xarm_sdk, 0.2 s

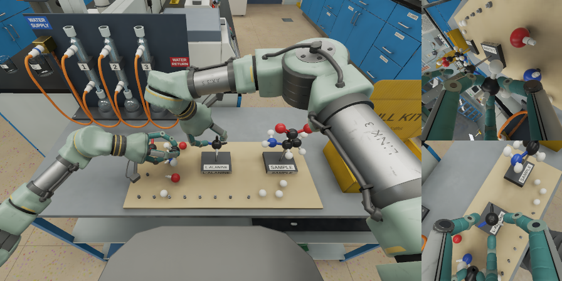R 525 -4 935, 25 -44 -86, -97 -6 -25, 48, tips 0 -32 147, 28 16 147, -28 16 147. L 507 125 879, 27 -83 -48, -18 45 -87, 26, tips 0 19 144, 20 -11 145, -17 -13 145. Base. Head 0 48. Camera 105 2 1383, 66 0 -75, 0 -100 0
right.set_servo_cartesian([525.2, -4.2, 935.0, -163.8, -25.8, -93.7])
right.set_gripper_position(290)
right.move_thumb(0.0, -32.3, 146.6)
right.move_index(27.8, 16.2, 146.7)
right.move_middle(-27.9, 16.1, 146.5)
left.set_servo_cartesian([507.3, 124.7, 878.6, -119.0, -1.5, -161.2])
left.set_gripper_position(155)
left.move_thumb(0.0, 19.2, 143.7)
left.move_index(19.7, -10.9, 145.5)
left.move_middle(-16.6, -13.1, 144.5)
base.move(0.0, 0.0, 0.0)
head.move(0.1, 48.1)

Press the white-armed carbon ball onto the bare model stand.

right.set_servo_cartesian([525.3, -5.7, 934.8, -163.9, -25.8, -93.7])
right.set_gripper_position(291)
right.move_thumb(0.0, -32.4, 146.6)
right.move_index(28.4, 15.8, 146.6)
right.move_middle(-27.8, 15.9, 146.5)
left.set_servo_cartesian([507.4, 124.0, 879.0, -119.0, -1.5, -161.3])
left.set_gripper_position(68)
left.move_thumb(0.0, -11.2, 123.3)
left.move_index(-20.2, 9.3, 114.4)
left.move_middle(17.8, 12.4, 113.5)
base.move(0.0, 0.1, 0.0)
